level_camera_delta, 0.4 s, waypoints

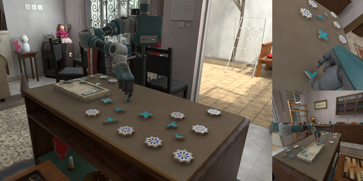R -31 357 956, 0 100 0, 38 0 -92, 16, tips 15 25 124, 15 69 126, 6 44 74, -10 41 66, -22 39 59. Base. Camera 1229, 1 33 94, 100 -3 0

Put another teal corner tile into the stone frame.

R500506501500500500497t500503500i500495500m500500500r500500500l500500500 B500500500
